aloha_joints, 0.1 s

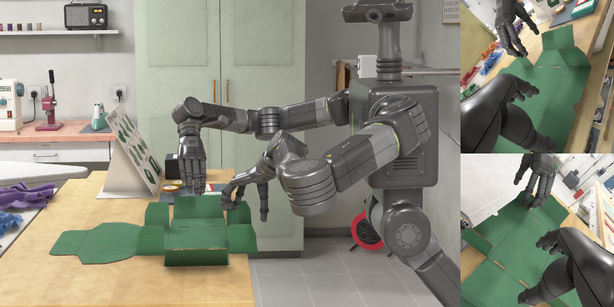R joints 71 39 -60 82 105 -83 -59, 489 -143 119, 0 3 -100, -14 99 3, 84, tips 15 -2 125, 21 95 126, 4 99 125, -12 97 121, -28 101 104. L joints 71 44 -83 135 39 -66 55, 359 33 93, 9 -11 -99, -74 66 -14, 85, tips 15 3 125, 21 -95 127, 4 -98 126, -13 -97 121, -28 -98 105. Torso joints 315. Base. Camera 436 1831 581, -2 -98 -19, -100 2 -1
[1.233, 0.764, -1.445, 2.362, 0.687, -1.144, 0.957, 0.89, 0.015, 0.003, 0.125, 0.021, -0.095, 0.127, 0.004, -0.098, 0.126, -0.013, -0.097, 0.121, -0.028, -0.098, 0.105, 1.231, 0.675, -1.055, 1.434, 1.829, -1.447, -1.031, 0.87, 0.015, -0.002, 0.125, 0.021, 0.095, 0.126, 0.004, 0.099, 0.125, -0.012, 0.097, 0.121, -0.028, 0.101, 0.104, 0.315, 0.000, 0.000, 0.000]

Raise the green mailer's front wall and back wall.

[1.222, 0.612, -1.464, 2.355, 0.578, -1.380, 1.181, 0.84, 0.015, -0.001, 0.125, 0.021, -0.097, 0.126, 0.004, -0.095, 0.126, -0.013, -0.095, 0.121, -0.028, -0.097, 0.106, 1.267, 0.615, -1.066, 1.323, 1.823, -1.495, -1.099, 0.83, 0.015, 0.000, 0.125, 0.021, 0.093, 0.126, 0.004, 0.094, 0.125, -0.012, 0.093, 0.121, -0.028, 0.096, 0.107, 0.315, 0.000, 0.000, 0.000]
